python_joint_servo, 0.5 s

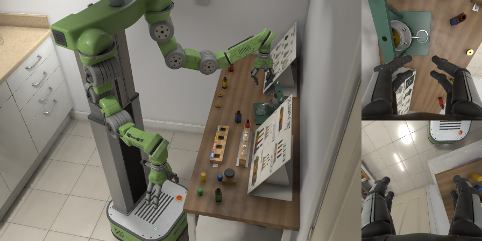R joints 20 -29 72 71 116 153 6, 412 -319 172, 0 0 -100, 0 100 0, 126, tips 18 -74 147, 18 74 147, -18 74 147, -18 -74 147. L joints 42 17 39 58 120 149 106, 460 537 192, 2 1 -100, -87 -49 -2, 40, tips 18 28 147, 18 -28 147, -18 -28 146, -18 28 146. Torso joints 809. Base. Camera 1034 -1022 1350, -44 61 -66, 84 54 -6
right.servo_j([0.355, -0.505, 1.259, 1.244, 2.026, 2.662, 0.100])
right.gripper.move(0.126)
right.move_thumb(0.018, -0.074, 0.147)
right.move_index(0.018, 0.074, 0.147)
right.move_middle(-0.018, 0.074, 0.147)
right.move_ring(-0.018, -0.074, 0.147)
left.servo_j([0.734, 0.304, 0.680, 1.009, 2.087, 2.598, 1.856])
left.gripper.move(0.040)
left.move_thumb(0.018, 0.028, 0.147)
left.move_index(0.018, -0.028, 0.147)
left.move_middle(-0.018, -0.028, 0.146)
left.move_ring(-0.018, 0.028, 0.146)
torso.move(0.809)
base.move(0.000, 0.000, 0.000)

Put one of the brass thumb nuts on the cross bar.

right.servo_j([0.354, -0.496, 1.241, 1.250, 2.035, 2.652, 0.110])
left.servo_j([0.972, -0.091, 0.790, 1.258, 2.124, 2.547, 1.672])
torso.move(0.812)
